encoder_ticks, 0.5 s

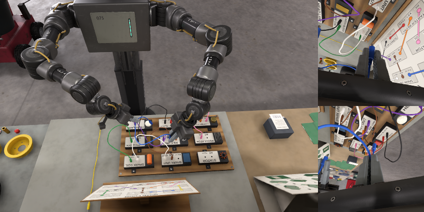R joints 92 4 -98 69 -52 29 32, 561 98 295, -18 59 -78, -77 -58 -26, 3. L joints 100 35 -114 72 -51 30 62, 653 252 279, 10 -46 -88, 96 27 -3, 10. Torso joints 905. Base. Camera 1059 180 1032, -61 3 -79, 5 100 0
3092,2092,938,2828,1453,2372,2417,3,3184,2448,751,2871,1471,2390,2757,10,905,0,0,2048

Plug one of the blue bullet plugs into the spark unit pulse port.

3022,1889,856,2384,1576,2631,2613,0,3049,2345,606,2469,1580,2673,2500,0,906,0,0,2048
